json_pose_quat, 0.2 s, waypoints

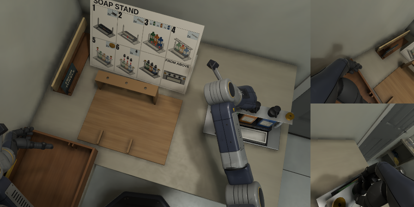R 548 -322 155, 0 1 -100, 41 -91 -1, 26, tips 15 26 124, 23 67 125, 6 67 125, -10 41 57, -22 40 52. L 340 303 197, 36 -56 -75, -44 -81 39, 96, tips 15 12 123, 21 -106 124, 4 -106 125, -13 -107 122, -28 -104 102. Base. Camera 173 -94 1072, 35 5 -94, 11 -99 -1
{"right": {"position": [0.548, -0.322, 0.155], "rotation": [0.003, -0.978, -0.210, -0.001], "gripper": 0.026, "thumb": [0.015, 0.026, 0.124], "index": [0.023, 0.067, 0.125], "middle": [0.006, 0.067, 0.125], "ring": [-0.010, 0.041, 0.057], "little": [-0.022, 0.040, 0.052]}, "left": {"position": [0.340, 0.303, 0.197], "rotation": [0.257, 0.919, -0.171, 0.245], "gripper": 0.096, "thumb": [0.015, 0.012, 0.123], "index": [0.021, -0.106, 0.124], "middle": [0.004, -0.106, 0.125], "ring": [-0.013, -0.107, 0.122], "little": [-0.028, -0.104, 0.102]}, "base": [0.000, 0.000, 0.000]}

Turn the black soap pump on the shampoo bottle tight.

{"right": {"rotation": [-0.001, -1.000, -0.028, 0.003], "gripper": 0.011, "thumb": [0.016, 0.037, 0.121], "index": [0.023, 0.062, 0.124], "middle": [0.006, 0.062, 0.123], "ring": [-0.010, 0.042, 0.056], "little": [-0.021, 0.040, 0.052]}}
